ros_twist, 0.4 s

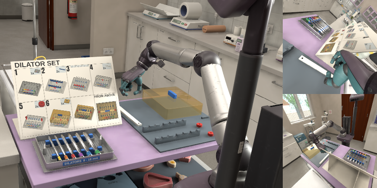R 662 62 100, 0 0 -100, -4 100 0, 16, tips 17 25 106, 17 69 107, 6 43 74, -10 40 66, -22 39 60. Base. Camera -605 758 679, 80 -47 -36, -48 -87 8

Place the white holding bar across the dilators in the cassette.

twist: {linear: {x: 0.001, y: 0.000, z: -0.097}, angular: {x: 0.00, y: 0.00, z: 0.00}}
gripper: {position: 0.016}
thumb: {thumb_x: 0.000, thumb_y: 0.000, thumb_z: 0.000}
index: {index_x: 0.000, index_y: 0.000, index_z: 0.000}
middle: {middle_x: 0.000, middle_y: 0.000, middle_z: 0.000}
ring: {ring_x: 0.000, ring_y: 0.000, ring_z: 0.000}
little: {little_x: 0.000, little_y: 0.000, little_z: 0.000}
cmd_vel: {linear: {x: 0.000, y: 0.000}, angular: {z: 0.000}}
